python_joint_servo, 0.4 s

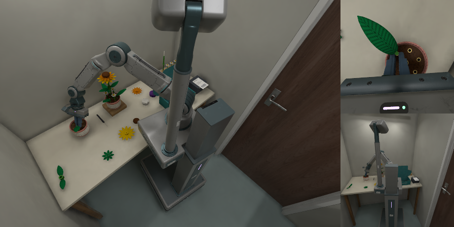R joints -35 57 23 85 12 38 -94, 374 519 98, -30 33 -89, 74 67 0, 7. Torso joints 601. Base. Camera -379 415 1019, 48 -38 -79, -54 -84 8
arm.servo_j([-0.603, 0.994, 0.403, 1.491, 0.208, 0.662, -1.649])
arm.gripper.move(0.007)
torso.move(0.601)
base.move(0.000, 0.000, 0.000)

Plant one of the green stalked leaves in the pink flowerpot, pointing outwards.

arm.servo_j([-0.629, 0.986, 0.380, 1.518, 0.188, 0.606, -1.636])
arm.gripper.move(0.004)
